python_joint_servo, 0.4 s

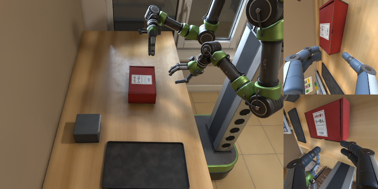R joints 14 -3 114 80 -106 108, 432 -119 170, 3 58 -82, -3 -81 -58, 51, tips 0 -35 146, 12 33 147, -12 34 147. L joints -61 -30 136 -15 -97 55, 322 54 137, 84 -3 -54, -54 3 -84, 59, tips 0 39 146, 12 -38 147, -12 -37 147. Torso joints 659. Base. Camera 568 948 928, -6 -69 -72, -100 5 3
right.servo_j([0.243, -0.048, 1.985, 1.396, -1.843, 1.884])
right.gripper.move(0.051)
right.move_thumb(0.000, -0.035, 0.146)
right.move_index(0.012, 0.033, 0.147)
right.move_middle(-0.012, 0.034, 0.147)
left.servo_j([-1.056, -0.521, 2.380, -0.261, -1.697, 0.959])
left.gripper.move(0.059)
left.move_thumb(0.000, 0.039, 0.146)
left.move_index(0.012, -0.038, 0.147)
left.move_middle(-0.012, -0.037, 0.147)
torso.move(0.659)
base.move(0.000, 0.000, 0.000)

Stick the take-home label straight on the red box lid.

right.servo_j([0.258, -0.044, 1.985, 1.399, -1.865, 1.886])
right.gripper.move(0.050)
right.move_index(0.012, 0.033, 0.146)
right.move_middle(-0.012, 0.033, 0.147)
left.gripper.move(0.060)
left.move_middle(-0.012, -0.038, 0.147)
